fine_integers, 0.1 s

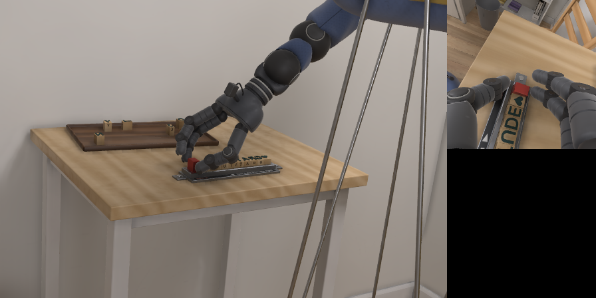R 534 -170 845, 35 62 -70, 94 -26 25, 33, tips 0 -30 177, 15 26 178, -15 26 178. Base. Camera -190 944 1273, 49 -82 -29, -84 -53 9
53351,-17050,84544,-20369,-17247,-10587,3332,0,-2976,17719,1517,2598,17757,-1517,2614,17794,0,0,0

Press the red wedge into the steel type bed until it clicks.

53348,-17127,84401,-20382,-17260,-10576,3146,0,-2852,17680,1517,2587,17763,-1517,2563,17798,1,0,0
